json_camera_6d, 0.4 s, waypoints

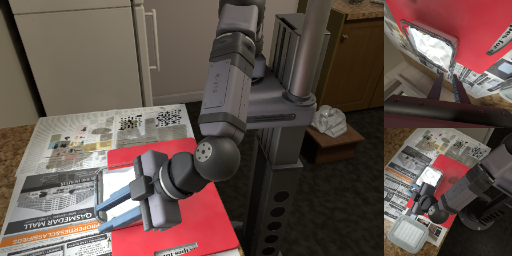R -167 173 603, -75 46 47, 24 85 -47, 29. Camera 570, 0 -81 -58
{"arm": {"position": [-0.167, 0.173, 0.603], "rotation": [0.616, 0.239, 0.751, 0.236, 0.853, -0.465], "gripper": 0.029}}

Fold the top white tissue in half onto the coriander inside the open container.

{"arm": {"position": [-0.167, 0.171, 0.605], "rotation": [0.616, 0.239, 0.751, 0.236, 0.853, -0.465], "gripper": 0.021}}
